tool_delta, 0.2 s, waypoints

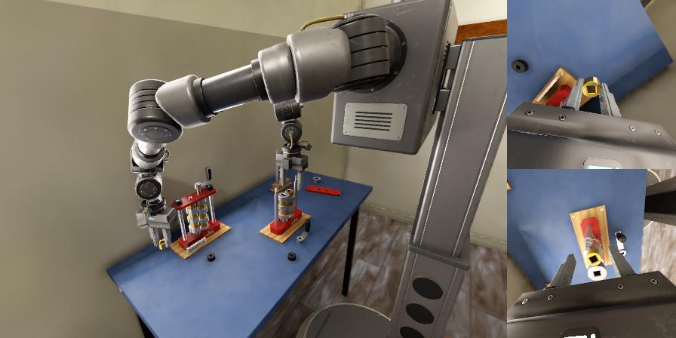R 128 388 810, 0 100 0, 77 0 -64, 61. L -321 486 621, 0 100 0, -99 0 17, 30. Base. Camera 553, -2 37 93, 100 5 0

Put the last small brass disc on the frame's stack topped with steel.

R554496508500500496500 L513476442501501499490 B500500500
